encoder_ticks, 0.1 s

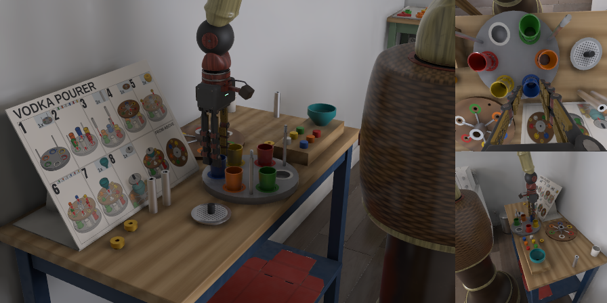R joints -6 31 44 90 0 16 14, 524 50 893, -1 0 -100, 14 99 0, 40. Torso joints 416. Camera 37 1176 1448, 35 -84 -41, -93 -38 -1
1984,2396,2546,3070,2048,2229,2204,40,416

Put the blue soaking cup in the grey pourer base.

1984,2395,2546,3070,2047,2229,2205,55,416
